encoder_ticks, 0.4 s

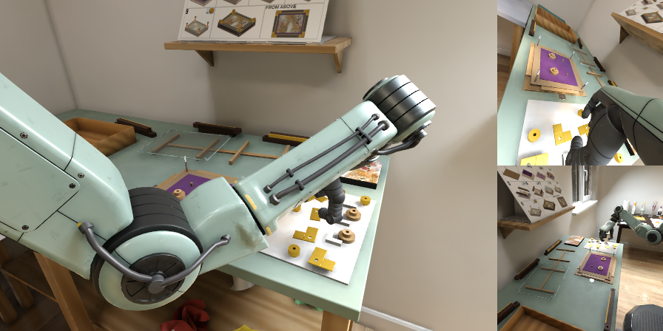R joints 35 26 86 39 -108 -76, 580 -196 59, 0 0 -100, 58 82 0, 25, tips 22 25 128, 22 87 130, 8 53 89, -13 48 80. Torso joints 628. Base. Camera 104 -343 411, 76 47 -46, 51 -86 -3
2444,2343,3032,2496,824,1187,25,22,25,128,22,87,130,8,53,89,-13,48,80,628,0,0,2048

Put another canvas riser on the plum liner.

2486,2443,2817,2480,833,998,25,22,25,129,23,88,130,8,53,89,-13,48,80,628,0,0,2048
